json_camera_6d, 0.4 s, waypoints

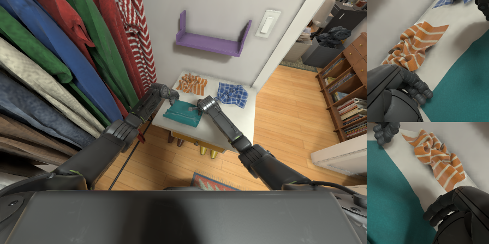R 98 -72 767, -2 51 86, 2 -86 51, 42, tips 13 12 105, 17 67 105, 3 67 105, -11 67 102, -23 68 91. L -58 -132 801, 0 51 86, -55 72 -43, 42, tips 13 -12 104, 17 -67 105, 3 -66 105, -10 -67 102, -23 -68 92. Base. Head 0 57. Camera 1457, 2 -54 -84
{"right": {"position": [0.098, -0.072, 0.767], "rotation": [-1.000, -0.029, -0.008, 0.021, -0.860, 0.510], "gripper": 0.042, "thumb": [0.013, 0.012, 0.105], "index": [0.017, 0.067, 0.105], "middle": [0.003, 0.067, 0.105], "ring": [-0.011, 0.067, 0.102], "little": [-0.023, 0.068, 0.091]}, "left": {"position": [-0.058, -0.132, 0.801], "rotation": [0.836, 0.472, -0.281, -0.549, 0.718, -0.428], "gripper": 0.042, "thumb": [0.013, -0.012, 0.104], "index": [0.017, -0.067, 0.105], "middle": [0.003, -0.066, 0.105], "ring": [-0.010, -0.067, 0.102], "little": [-0.023, -0.068, 0.092]}, "base": [0.000, 0.000, 0.000], "head": [0.001, 1.000]}

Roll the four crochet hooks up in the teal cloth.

{"right": {"position": [0.102, -0.082, 0.772], "rotation": [-1.000, -0.029, -0.006, 0.021, -0.843, 0.537], "gripper": 0.042, "thumb": [0.013, 0.012, 0.105], "index": [0.017, 0.067, 0.105], "middle": [0.004, 0.066, 0.105], "ring": [-0.010, 0.067, 0.103], "little": [-0.023, 0.068, 0.092]}, "left": {"position": [-0.054, -0.141, 0.806], "rotation": [0.836, 0.471, -0.282, -0.549, 0.702, -0.454], "gripper": 0.042, "thumb": [0.012, -0.011, 0.104], "index": [0.017, -0.067, 0.105], "middle": [0.003, -0.067, 0.105], "ring": [-0.010, -0.067, 0.103], "little": [-0.024, -0.068, 0.092]}, "base": [0.000, 0.000, 0.000], "head": [0.001, 0.999]}
